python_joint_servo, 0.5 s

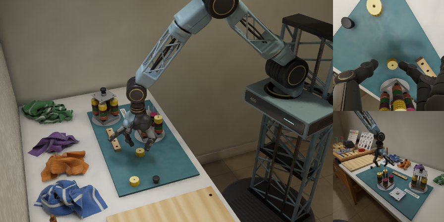R joints 10 42 -13 105 13 35 27, 677 -220 106, 0 -2 -100, 55 -84 1, 51, tips 0 -38 176, 30 124 157, 0 36 178, -30 124 158. Torso joints 571. Camera 1273 897 1104, -46 -70 -55, -83 55 0
arm.servo_j([0.169, 0.726, -0.219, 1.833, 0.228, 0.604, 0.468])
arm.gripper.move(0.051)
arm.move_thumb(0.000, -0.038, 0.176)
arm.move_index(0.030, 0.124, 0.157)
arm.move_middle(0.000, 0.036, 0.178)
arm.move_ring(-0.030, 0.124, 0.158)
torso.move(0.571)

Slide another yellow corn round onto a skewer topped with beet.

arm.servo_j([-0.001, 0.825, -0.251, 1.685, 0.277, 0.660, 0.713])
arm.gripper.move(0.052)
arm.move_thumb(0.000, -0.039, 0.176)
arm.move_ring(-0.030, 0.125, 0.156)
